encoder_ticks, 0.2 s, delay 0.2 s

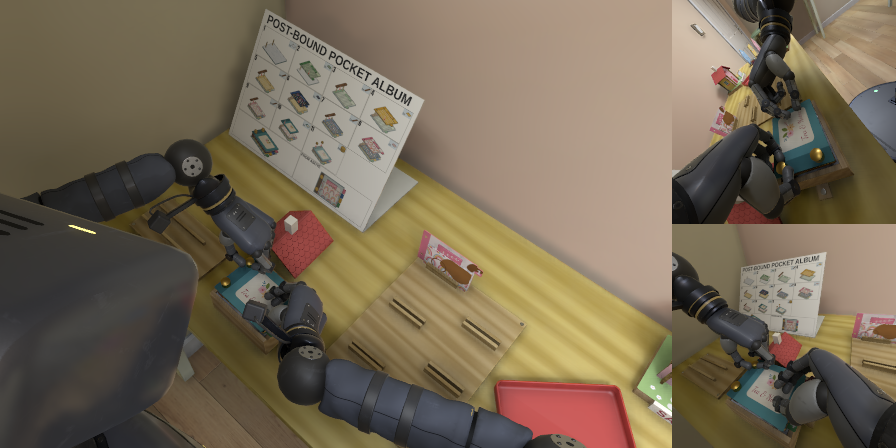R joints 47 24 -97 114 -9 -60 133, 405 103 89, 8 70 -71, 100 -9 1, 8, tips 15 35 124, 23 58 126, 7 59 125, -10 40 66, -21 39 60. L joints 33 43 -45 93 86 -73 -64, 466 179 66, 0 0 -100, 5 100 0, 2, tips 24 -35 105, 18 -59 107, 7 -45 63, -10 -43 56, -22 -41 51. Torso joints 766. Base. Camera 61 -177 896, 54 26 -80, 45 -89 2
2586,2323,944,3345,1945,1363,3556,8,15,35,124,23,58,126,7,59,125,-10,40,66,-21,39,60,2428,2541,1538,3108,3023,1216,1315,2,24,-35,105,18,-59,107,7,-45,63,-10,-43,56,-22,-41,51,766,0,0,2048

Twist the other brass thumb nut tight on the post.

2585,2323,943,3339,1949,1366,3557,9,15,35,124,23,58,125,7,60,126,-10,40,67,-21,39,60,2348,2587,1571,3224,2867,1358,1651,12,21,-26,106,17,-66,107,7,-44,68,-10,-41,58,-22,-41,54,766,0,0,2048
